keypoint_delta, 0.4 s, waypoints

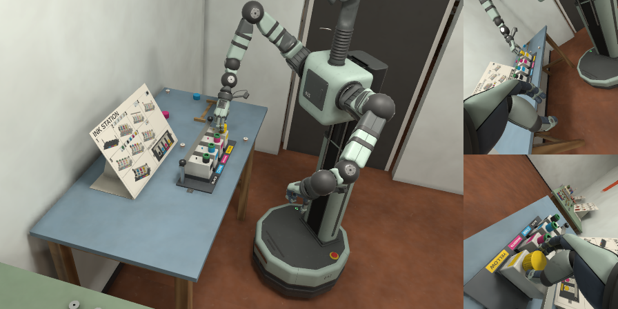R 23 924 1452, 0 100 0, -30 0 -95, 31, tips 12 17 104, 21 60 105, 5 61 105, -8 34 53. L 267 853 906, 0 100 0, 41 0 -91, 39, tips 13 -14 105, 20 -65 105, 5 -65 105, -8 -34 56. Base. Camera 1864, 4 59 80, 100 -7 0

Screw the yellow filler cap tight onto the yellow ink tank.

R500499499507500479493500523t504513498i498492499m499492498r500500497 L500500500499500504503500495t500500500i500500500m500500500r500500500 B500500500
